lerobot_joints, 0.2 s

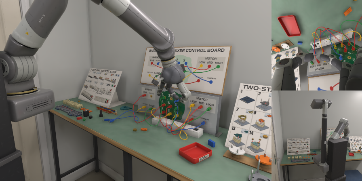R joints 82 36 24 94 -17 39 -116, 396 -587 196, 30 -22 -93, 68 73 5, 16, tips 0 -21 158, 30 125 157, 0 19 160, -30 124 157. Torso joints 823. Base. Camera -404 -715 416, 90 39 -22, 39 -92 -1
{"j1.pos": 82.3, "j2.pos": 35.8, "j3.pos": 24.4, "j4.pos": 93.8, "j5.pos": -16.6, "j6.pos": 38.8, "j7.pos": -116.3, "grip.pos": 11, "thumb_x.pos": 0.0, "thumb_y.pos": -20.7, "thumb_z.pos": 157.9, "index_x.pos": 30.3, "index_y.pos": 124.5, "index_z.pos": 156.9, "middle_x.pos": 0.0, "middle_y.pos": 18.8, "middle_z.pos": 159.8, "ring_x.pos": -30.3, "ring_y.pos": 124.5, "ring_z.pos": 156.8, "t1.pos": 823.5, "forward.pos": 0.0, "left.pos": 0.0, "turn_left.pos": 0.0}

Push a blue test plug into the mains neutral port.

{"j1.pos": 76.7, "j2.pos": 32.1, "j3.pos": 18.9, "j4.pos": 96.8, "j5.pos": -17.4, "j6.pos": 40.3, "j7.pos": -105.0, "grip.pos": 11, "thumb_x.pos": 0.0, "thumb_y.pos": -21.1, "thumb_z.pos": 158.0, "index_x.pos": 30.3, "index_y.pos": 124.6, "index_z.pos": 156.8, "middle_x.pos": 0.0, "middle_y.pos": 18.7, "middle_z.pos": 159.9, "ring_x.pos": -30.3, "ring_y.pos": 125.0, "ring_z.pos": 156.4, "t1.pos": 823.5, "forward.pos": 0.1, "left.pos": 0.0, "turn_left.pos": 0.0}
